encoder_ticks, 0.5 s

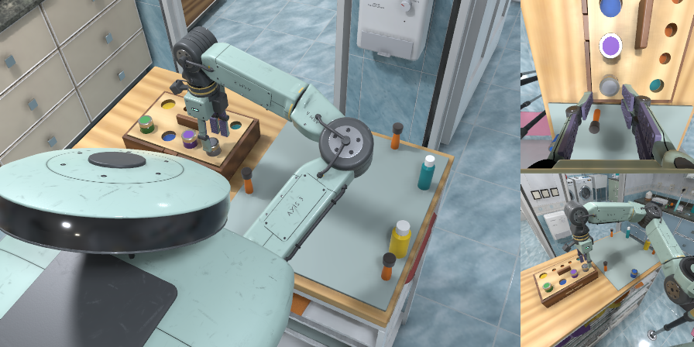R joints 26 111 -73 106 -65 99 -6, 601 233 127, 0 1 -100, 100 2 0, 48. Torso joints 619. Base. Camera -87 -342 997, 55 36 -75, 48 -88 -8
2348,3313,1222,3253,1313,3180,1977,48,619,0,0,2048

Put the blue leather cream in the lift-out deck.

2593,3272,1347,3422,1370,3223,1932,48,619,0,0,2048
